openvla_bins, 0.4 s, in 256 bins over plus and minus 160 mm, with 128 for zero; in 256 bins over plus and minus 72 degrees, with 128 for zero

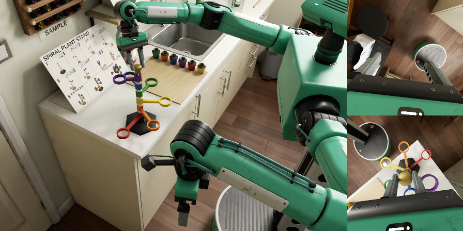R -142 -195 1159, 15 89 44, -86 34 -39, 33. L 32 205 723, -2 73 69, 18 -67 72, 110. Base. Camera 979, 3 -73 -69

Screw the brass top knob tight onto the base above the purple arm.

129 130 128 128 128 128 1 128 128 128 128 128 128 255 128 128 128
